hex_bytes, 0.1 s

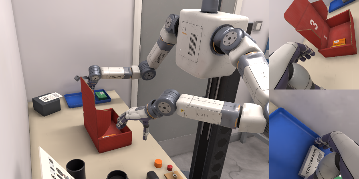R -269 686 1396, 0 100 0, -43 0 90, 96, tips 15 -9 124, 21 103 125, 4 103 125, -12 103 122, -27 99 105. L 18 527 785, -15 98 10, 82 17 -55, 86, tips 15 4 125, 21 -97 125, 4 -97 125, -12 -98 122, -28 -98 106. Base. Camera 710, 2 41 91, 100 -4 0

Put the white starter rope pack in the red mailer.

8008008008008008000008008008008008008008008008008008008008008008008008008008008008001AA800800800800800800800800800800800800800800800800800800
